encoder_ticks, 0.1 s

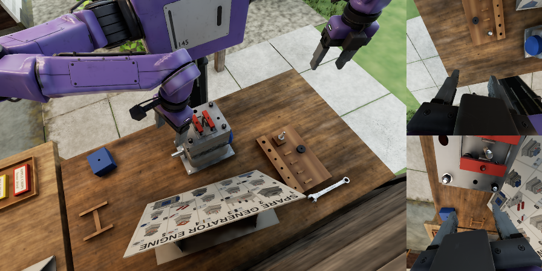R joints 120 54 68 134 -40 -117 4, 356 -206 1050, 0 -26 -96, 94 34 -9, 71. L joints 139 70 60 125 -29 -117 65, 391 268 1127, 0 0 -100, -42 -91 0, 60. Torso joints 798. Base. Camera 643 -215 1539, -43 16 -89, 42 91 -4
3410,2660,2826,3569,1592,714,2099,71,3631,2849,2726,3469,1718,721,2789,60,798,0,0,2048

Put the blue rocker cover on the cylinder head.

3336,2861,2830,3631,1485,687,1836,71,3631,2849,2726,3469,1718,720,2790,60,798,0,0,2048
